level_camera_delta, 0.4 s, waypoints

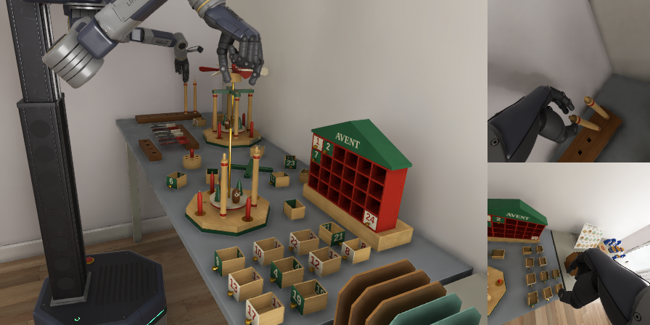R -3 125 791, 0 100 0, 96 0 -27, 22, tips 15 21 124, 15 73 126, 7 43 74, -10 40 66, -21 39 59. L -306 354 2097, 0 100 0, 8 0 -100, 26, tips 15 -27 124, 24 -67 125, 6 -68 125, -10 -40 66, -21 -39 59. Base. Camera 568, 1 37 93, 100 -4 0

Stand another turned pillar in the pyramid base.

R500500500500500500501t500500500i501500499m500500500r500500500l500500500 L501527500500500500493t500497501i500506501m500505501r500500501l500500501 B500500500
